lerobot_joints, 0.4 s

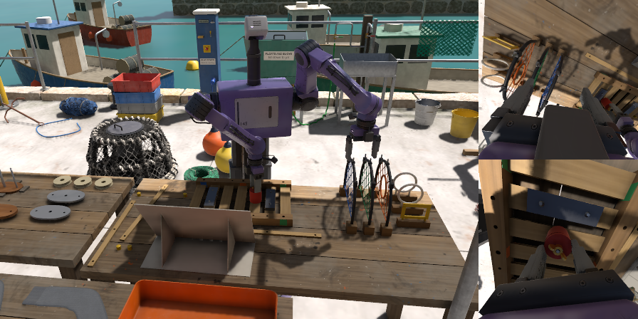R joints 112 6 49 131 68 56 4, 256 -28 100, 0 0 -100, 98 18 0, 50. L joints 153 -13 -27 100 46 -73 -12, 490 351 347, 0 0 -100, 0 -100 0, 94. Torso joints 831. Base. Camera 1752 -261 1033, -88 10 -46, 12 99 -2
{"right_j1.pos": 111.8, "right_j2.pos": 6.5, "right_j3.pos": 49.5, "right_j4.pos": 130.6, "right_j5.pos": 67.8, "right_j6.pos": 55.5, "right_j7.pos": 3.9, "right_grip.pos": 53, "left_j1.pos": 152.8, "left_j2.pos": -12.8, "left_j3.pos": -27.1, "left_j4.pos": 100.3, "left_j5.pos": 46.1, "left_j6.pos": -73.4, "left_j7.pos": -12.2, "left_grip.pos": 100, "t1.pos": 830.9, "forward.pos": 0.0, "left.pos": 0.0, "turn_left.pos": 0.0}

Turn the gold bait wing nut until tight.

{"right_j1.pos": 117.9, "right_j2.pos": 0.9, "right_j3.pos": 46.7, "right_j4.pos": 130.4, "right_j5.pos": 74.6, "right_j6.pos": 47.4, "right_j7.pos": -49.8, "right_grip.pos": 53, "left_j1.pos": 152.9, "left_j2.pos": -12.8, "left_j3.pos": -27.2, "left_j4.pos": 100.2, "left_j5.pos": 46.1, "left_j6.pos": -73.5, "left_j7.pos": -12.2, "left_grip.pos": 100, "t1.pos": 830.3, "forward.pos": 0.0, "left.pos": 0.0, "turn_left.pos": 0.0}
